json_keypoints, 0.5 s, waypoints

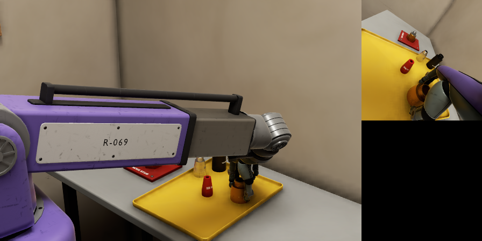R 677 112 832, 0 0 -100, 33 94 0, 57, tips 15 12 122, 23 83 123, 6 83 123, -9 31 78, -18 32 69. Base. Camera -109 -681 1483, 56 73 -39, 79 -61 -1
{"arm": {"points": [677.2, 111.9, 952.4, 664.4, 76.1, 832.3, 689.6, 148.6, 832.5], "thumb": [14.8, 11.5, 122.2], "index": [23.5, 83.2, 123.4], "middle": [6.4, 83.4, 123.2], "ring": [-9.0, 31.4, 78.1], "little": [-17.9, 32.3, 69.5]}, "base": [0.0, 0.0, 0.000]}

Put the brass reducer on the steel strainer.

{"arm": {"points": [676.4, 112.4, 950.8, 665.1, 80.2, 830.7, 687.6, 145.2, 830.8], "thumb": [14.8, 16.0, 122.2], "index": [23.5, 82.2, 123.4], "middle": [6.4, 77.6, 123.2], "ring": [-9.0, 30.9, 76.5], "little": [-17.7, 32.6, 70.3]}, "base": [0.1, 0.0, 0.000]}
